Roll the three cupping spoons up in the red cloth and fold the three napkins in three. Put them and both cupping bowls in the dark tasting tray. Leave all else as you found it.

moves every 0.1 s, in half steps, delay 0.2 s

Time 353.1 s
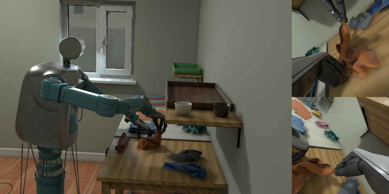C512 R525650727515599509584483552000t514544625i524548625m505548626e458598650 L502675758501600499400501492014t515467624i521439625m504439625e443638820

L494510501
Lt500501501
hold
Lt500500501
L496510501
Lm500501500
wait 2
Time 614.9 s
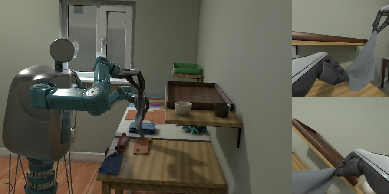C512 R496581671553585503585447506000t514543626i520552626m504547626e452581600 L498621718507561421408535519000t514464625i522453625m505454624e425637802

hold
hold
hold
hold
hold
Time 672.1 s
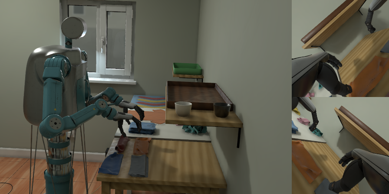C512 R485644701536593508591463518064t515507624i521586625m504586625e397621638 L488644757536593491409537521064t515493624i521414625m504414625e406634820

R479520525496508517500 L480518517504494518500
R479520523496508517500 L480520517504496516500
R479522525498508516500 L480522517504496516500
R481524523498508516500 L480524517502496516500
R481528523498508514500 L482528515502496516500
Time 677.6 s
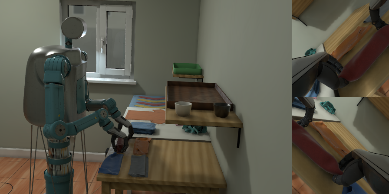C512 R469675715500600500600500500021t515527624i521563626m504562625e396633660 L474675767500600500401500513023t515474624i521436626m505435625e398634823

Rt500505500i500494500m500495500 Lt500495500i500507499m500504500
Rt500505500i500493500m500494500 Lt500495500i500506500m500504500
Rt500505500i500493499m500494500 Lt500495500i500505500m500505500
Rt500505500i500492498m500494500 Lt500494499i500506499m500505500
Rt500506500i500493498m500494500 Lt500494500i500507499m500505500
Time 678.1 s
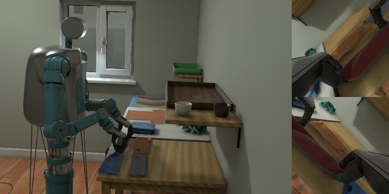C512 R469675715500600500600500500005t516534625i521555627m504553626e396633660 L474675767500600500401500513009t515467625i521445626m505442625e398634823

Rt500507499 Lt500494500m500505500
Rt500508497m500497498 Lt500494500i500505499m500505500
Rt502518494i498488496m500494497 Lt500497499m500505500
Rt503527489i498482492m501491495 Li499502499m500506499
Rt503529488i498481491m501491495 Lt501485496i498508497m500504498
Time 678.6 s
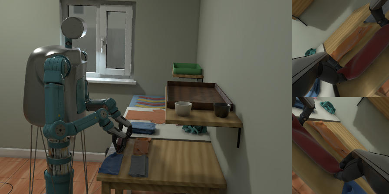C512 R469675715500600500600500500000t515536625i521551626m504548626e396633660 L474675767500600500401500513000t515464626i522449626m504448626e398634823

Lt502474491i498514494m500505496
Lt503467486i498518491m500507495
Li499519491
hold
hold
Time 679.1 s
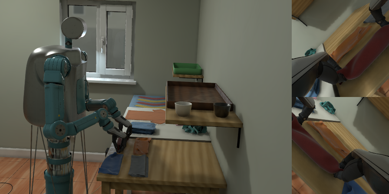C512 R469675715500600500600500500000t515537625i521550625m507548626e396633660 L474675767500600500401500513000t513463625i518450625m504451624e398634823

hold
hold
hold
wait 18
R500494502 L500496500
R502486502 L500488498
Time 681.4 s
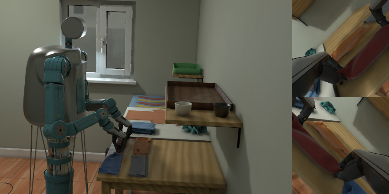C512 R469675715500600500600500500000t515537625i521550625m507548626e396633660 L474675768500600500401500513000t515462625i522450626m503452624e398634823

R504478501 L502478498
R504474501 L504472497
R506472501 L504472499
R506470499 L506472499
R508472499e518496496 L508472499
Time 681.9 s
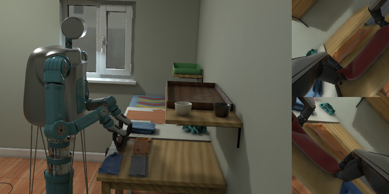C512 R470671716500600500600500500000t515537625i521550625m507548626e397633661 L474671767500600500401500513000t515462625i522450626m503452624e399634822

R510472499e520496497 L508472499
R512474498 L508474499
R512474500 L510472499
R514474500 L512472498
R514474500 L512474498e524498499
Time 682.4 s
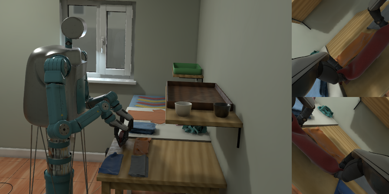C512 R472664715500600500600500500000t515537625i521550625m507548626e401632661 L476664767500600500401500513000t515462625i522450626m503452624e402634821

R516476500 L514476498
R514480500 L514480498
R512484498 L510484499
R508488499 L506488499
R504494499 L504494499
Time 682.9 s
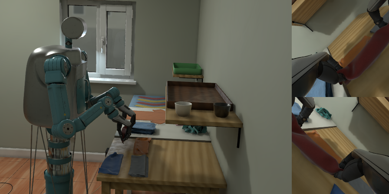C512 R476657715500600500600500500000t515537625i521550625m507548626e405632662 L479657767500600500401500513000t515462625i522450626m503452624e408634820

hold
hold
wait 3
R500498500 B501499500
B503499500
B505500500
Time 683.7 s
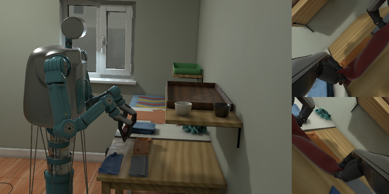C512 R477656715500600500600500500000t515538625i521550625m507548626e407632663 L480656766500600500401500513000t515462625i522450626m503452624e409634819

B507501500
B508500500
B509500500
B510500500
B510500500
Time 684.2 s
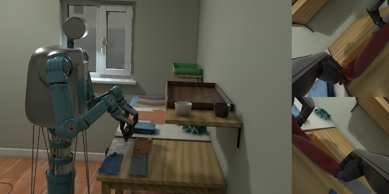C512 R480656715500600500600500500000t516538625i521550625m507548626e410632662 L483656766500600500401500513000t515462625i522450626m503452624e412634819

B510500500
B509500500
R500500500 B509500500
B508500500
B507500500
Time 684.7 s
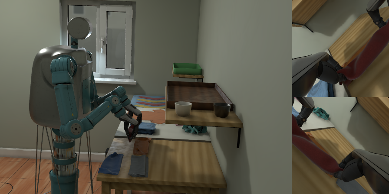C512 R485656715500600500600500500000t515538625i521550625m507548626e415632662 L489656766500600500401500513000t515462625i522450626m503452624e417634819

B506500500
B504500500
B502500500
hold
hold
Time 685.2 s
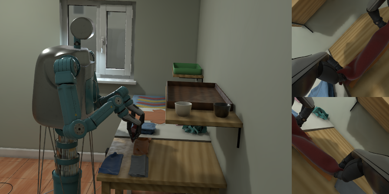C512 R489656715500600500600500500000t516538625i521550625m507548626e419632662 L492656766500600500401500513000t515462625i522450626m503452624e421634819

hold
R506490499500500498500 L506490499500500498500
R512478498499500496500 L512478498499500496500
R518468500501500496500 L518468500499500494500
R520462499501500494500 L520464499499500494500
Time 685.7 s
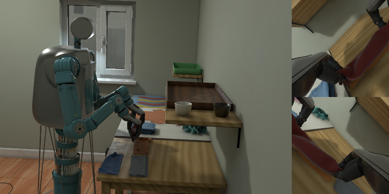C512 R490654714501600500600499500000t516538625i521550625m507548626e419632662 L493654766501600500401501513000t515462625i522450626m503452624e421634819

R522456499499500492500 L522456499499500494500
R524450499499500492500 L524450499499500492500
R526444498501500492500 L526442498499500490500
R528438498501500490500 L528438498499500490500
R528434498501500490500 L526436498499500490500
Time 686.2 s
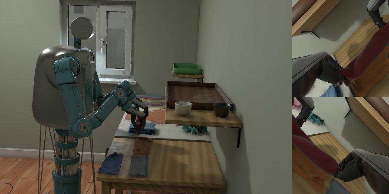C512 R495645714507600500600493500000t515537625i521550625m507548626e425631664 L498645765507600499401507513000t515462625i522450626m503452624e427633817

R526434498501500490500 L526434498499500490500
R524434499500500488500 L524434497498500488500
R522434497498500488500e541480504 L522432497498500488500e551478503
R518432498498500488500e543478504 L518432498498500488500e557470514
R518432500500500488500 L518432500498500488500e551472507
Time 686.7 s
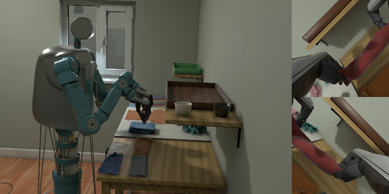C512 R502628714516599500599484500000t515537625i521550625m507548626e435628666 L506628765516599498402516513000t515462625i522450626m503452624e438630813

R516430498500500488500 L516432498498500488500
R514430496500500486500 L514430498498500486500
R514430498500500486500 L514430498498500486500e543472492
R514430498500500488500e546466498 L514430498498500486500e551462507
R514430498500500488500e550456485 L514430498498500488500e551458505
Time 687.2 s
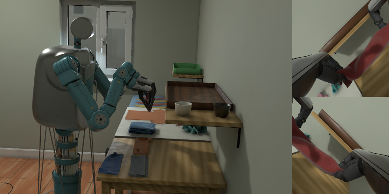C512 R508608713529596500596471500000t515537625i521550625m507548626e446622668 L511608764529596496405529513000t515462625i522450626m503452624e450623813

R516430496500500486500e545458490 L516430496498500488500
R516430496500500488500e539462503 L515428494498500488500e543460492
R516426496500500488500e539460507 L516426496498500488500e549448503
R516422496500500488500e546446494 L514422498498500488500e549444501
R515420494500500488500e545440490 L514420496498500488500e548440499
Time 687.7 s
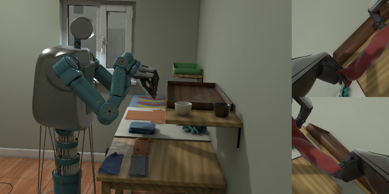C512 R512589712540592500592460500000t515537625i521550625m507548626e457612667 L515589763539592495409540512000t515462625i522450626m503452624e463613812

R515422492500500488500e538444497 L515422492498500488500e543436502
R517430494500500488500 L519430493498500488500e534444499
R522446495501500490500 L523446493498500488500e522464495
R527462494501500490500 L527462492499500490500
R539474491501500492500 L539474491499500492500
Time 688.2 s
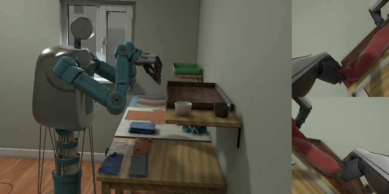C512 R517569711549587500587451500000t515537625i521549625m507548626e467599667 L520570762549587494414549512000t515462625i522450626m503452624e475598812

R551482489499500494500 L551480491497500494500
R565486489499500494500 L563486491499500494500
R573488488501500494500 L573488490499502494500e509478509
R579490487501500494500 L579490489499502494500e512468514
R581492489 L579492489499500494500e511472507
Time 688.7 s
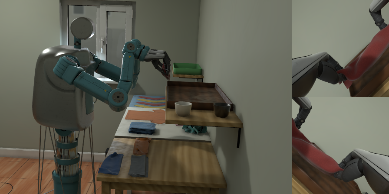C512 R530564708554584500584446500000t515537625i521549625m507548626e469594666 L533564759553584493417554511000t515462625i522450626m503452624e477593811

R578494491499500494500 L578496491499500494500e507480495
R574498492499500494500 L576498492497500494500e507484491
R572502492501500494500 L572502492497500494500e508476501
R570506492501500494500 L570506492e508472503
R568510495e506484501 L568510495499500496500
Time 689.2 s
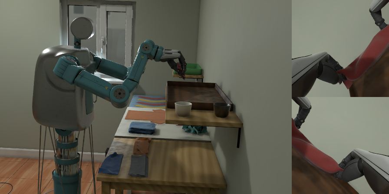C512 R550562705557582500582443500000t515537625i521549625m507548626e471590666 L554562757557582492419557511000t515462625i522450626m503452624e480586811

R564514495499500496500e509476491 L564514493499502496500
R560516494499500496500e507478493 L560516494499500496500
R556516494 L556518494499500496500
R550516497501498496500 L550516495
R544518498 L544518498499500496500
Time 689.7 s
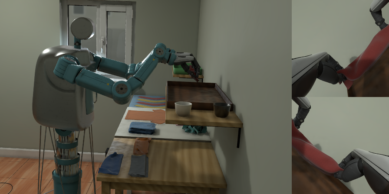C512 R568565703559581500581441500000t515537625i521549625m507548626e474585666 L571565755559581492420559511000t515462625i522450626m503452624e482581808

R540518496 L540518496
R536516499500500498500 L536516497
R532514500499500496500 L532514498500500498500
R528514498 L528512498
R522512497 L522512499500500498500
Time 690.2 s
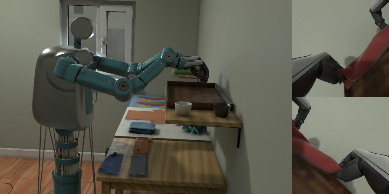C512 R579570703560580501580440500000t515537625i521549625m507548626e475582670 L582570754560580492421560511000t515462625i522450626m503452624e483578803

R518508500 L516510498
R510504501 L510506499
R502502500
L500498500
hold
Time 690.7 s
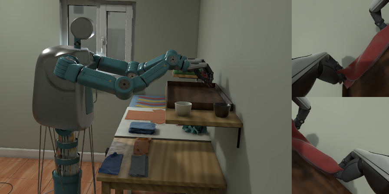C512 R584572703561579500579439501000t515537625i521549625m507548626e476581673 L587572754561579492422561511000t515462625i522450626m503452624e483576800

hold
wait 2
R504502499 L504502499
R508504499500500502500 L508504499500500502500
R510504501 L510506499
R510506501500500502500 L508506499500500502500
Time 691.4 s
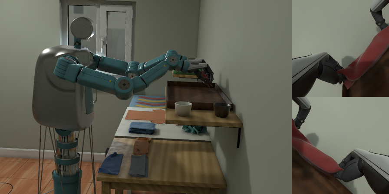C512 R584573702561579500579439501000t515537625i521549625m507548626e476581673 L587573754561579492422561511000t515462625i522450626m503452624e483576800

R508506501501500504500 L508508499500500502500
R508508499 L508508501501500504500
R508508499500500502500 L508508499
R508508499500500502500 L508508499500500502500
R506508499499500504500 L506508499501500504500
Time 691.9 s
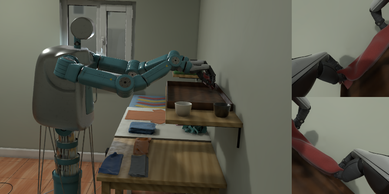C512 R586575702559581501581441500000t515537625i521549625m507548626e477579674 L590575754558581493420559511000t515462625i522450626m503452624e484574797

R506508499 L506508499
R506510499501500504500 L506510499500500502500
R504510499 L504512499501500504500
R502510502500500502500 L502510500
R502512502500500502500 L502510500500500502500
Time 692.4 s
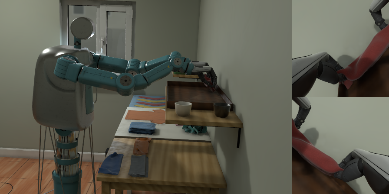C512 R588577702556583501583444500000t515537625i521549625m507548626e477577676 L591577753556582493418557511000t515462625i522450626m503452624e484572795

R502512500501500504500 L502510500500500502500
R502510500 L502510500501500504500
R502510500500500502500 L502510500
R502512500498500502500 L502510500500500502500
R500512500 L500512500500500502500
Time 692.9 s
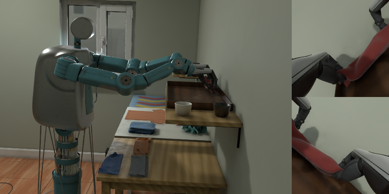C512 R589580702555584501584445500000t515537625i521549625m507548626e477576677 L592580753554584493417555511000t515462625i522450626m503452624e484571794

R500510500500500502500 L500510500500500502500
R498510498 L498512500500500502500
R498510500500500502500 L498510500500500502500
R496512501 L496510501500500502500
R494510501500500502500 L494510501
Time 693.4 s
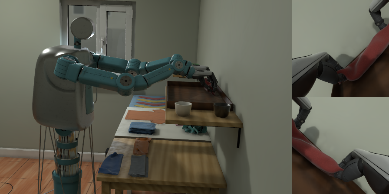C512 R589583702553585501585447501000t515537625i521549625m507548626e477577677 L592583753552585493416553511000t515462625i522450626m503452624e484572793

R494508499 L494510501500500502500
R496506501500500502500 L496508501
R498504500 L498504500
R498502500
hold
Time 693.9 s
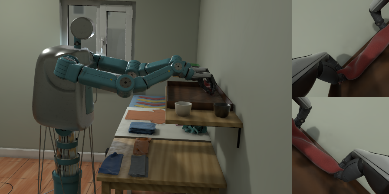C512 R587586702552585500585448500000t515537625i521549625m507548626e477579677 L591585753551586493415552512000t515462625i522450626m503452624e483574794

hold
R500502500500500502500 L498504500500500502500
R500504500 L498506500
R500504500500500502500 L500506500500500502500
R500506500 L500506500500500502500
hold
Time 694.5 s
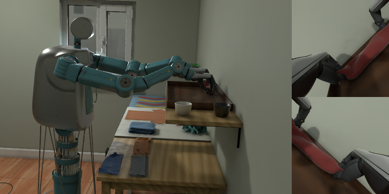C512 R587586702551586501586449500000t515537625i521549625m507548626e477579677 L590586753551586494415551512000t515462625i522450626m503452624e483574794

hold
hold
hold
hold
R500500500500500502500t502525489i498485493m498492495 L502500500500500502500t503474489i497516493m501503498
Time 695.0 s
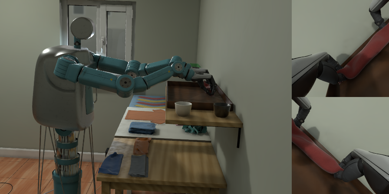C512 R587587702550586501586450500000t515537625i521549625m507548626e477579677 L590587754550587494414550512000t515462625i522450626m503452624e483574794

R502500500499500504500t501510495i500499498m498504498 L504500499t502489495i499502498m501493500
R504498499t500493499i499515500m499516500 L504498499500500502500t500508499i499486500m501486501
R504496501500500502500t500486500i499520500m500520500 L504498499501500504500t500515500i498481500m501482501
R504498501500500502500t500482501i499519500m500518501 Lt501519500i498480499m500484501
R504498499501500504500t500490500i500509500 L504498497500500502500t500510500i499490499m500491500
Rt500494500m500504500 L504500499t500507500i500498500e502484500
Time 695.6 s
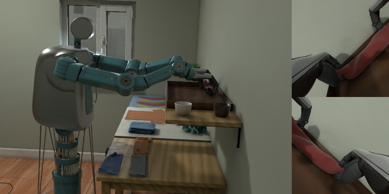C512 R588587702549587500587451501013t515533624i521561625m505561625e477577678 L591587754548588494413548512013t515467624i522439626m504439625e484571792

R504500499501500504500t500495501 L504500499501500504500t500506501e502476498
Rt499495501 L504500501501500504500
R504500499 Lt500505501
R504502499498500502500 L502502500500500502500
Rt499496501
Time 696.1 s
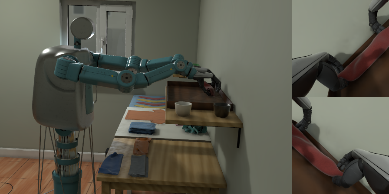C512 R589586702546589501589454500031t515524624i521570625m504570625e478574680 L592586753546589494412546512031t515476624i521430625m504430625e484566790

R502502500500500500500
hold
Rt499498501
R498502498 L498500500
R492498499500500498500 L494496501500500498500t499504501
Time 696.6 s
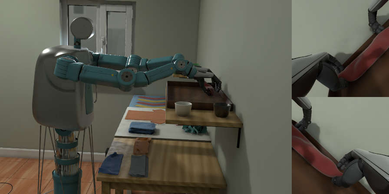C512 R589586702545589500589455500032t515523624i521570625m504570625e478572680 L592586753545589494412545512032t515477624i521430625m504430625e484565790

R486492500 L488490502
R482482500499500496500 L482482502499500496500t500502501
R480476503t500501499 L480474501t500499500
R482472502499500496500 L482474500499500496500t500497499
R484470500t500502499 L482470500t500496499
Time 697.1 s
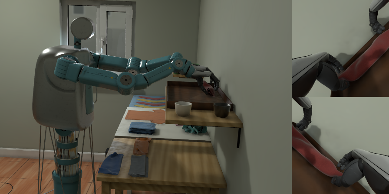C512 R586584702547588500588453501034t515521625i521570625m504570625e478576678 L589583754547588494413547512035t515480625i521430625m504430625e484569794

R482472500500500498500t500501500 L482472500500500498500e501498524
R482470502502500498500 L482470502500500498500t500499500
R482470502 L482470502500500498500
R484470500500500498500 L482470500500500498500
R482470500500500498500e498496484 L482472500500500498500
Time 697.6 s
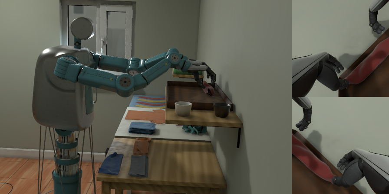C512 R581576703549587500587451500032t515523624i521570625m504570625e477578674 L584576754549587494414549512031t515476624i521430625m504430625e484570800

R480472501500500498500 L482472500500500498500
R480476501499500496500 L480474503499500496500
R478480501 L478478501
R476480501 L476482501
R474480502 L476482501
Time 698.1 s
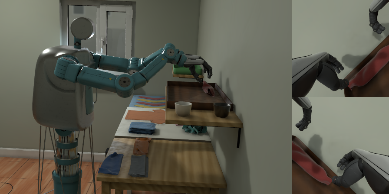C512 R576569703552586500586448500032t515524624i521570625m504570625e477578671 L579568754551585493415552511031t515476624i521430625m504430625e484570804

R474484502500500500500 L472484502
R472486502500500498500e496502484 L472486502500500498500
R472486502e495500480 L472486502
R472488502e496500484 L474488502
R476492501 L476492501
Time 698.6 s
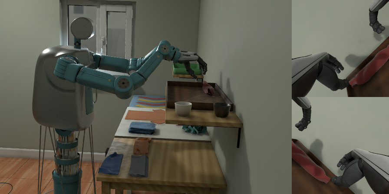C512 R570564703553585500585447500032t515524624i521570625m504570625e476579668 L573564755552585493416553511031t515476624i521430625m504430625e484572808

R480496503 L480494501
R486498502500500500500 L484496500
R492498499 L490498501
R496498499
hold
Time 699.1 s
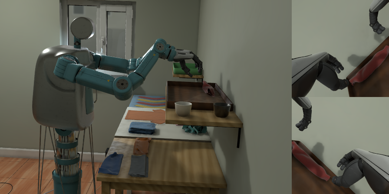C512 R564562704553585500585447500032t515524624i521570625m504570625e475580665 L567562755553585493416553511031t515476624i521430625m504430625e484573811

hold
hold
hold
R500500502
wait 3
B496501499
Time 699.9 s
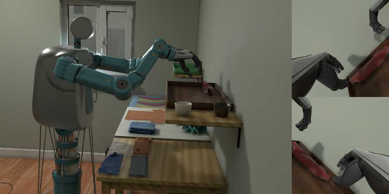C512 R564562704553585500585447500032t515524624i521570625m504570625e475580665 L567562755552585493416553511031t515476624i521430625m504430625e483573811

B484505498
B470509496
B461512494
B463511495
B476507497
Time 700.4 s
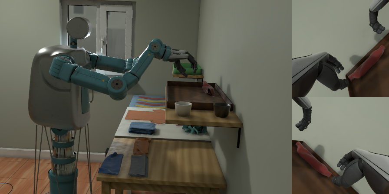C512 R558563705553585500585447500032t515524624i521570625m504570625e468580667 L561563756552585493416552512031t515476624i521430625m504430625e477573813

hold
hold
L506504497
hold
hold
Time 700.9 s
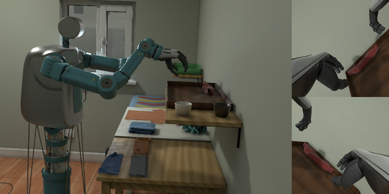C512 R546562707553585499585447499032t515524624i521570625m504570625e456580670 L550562758552585492416553513031t515476624i521430625m504430625e467573815

hold
hold
R480500505500498500500 L480500505
R457500512 L457500512500502500500
R440504516500496500500 L438504517500504500500
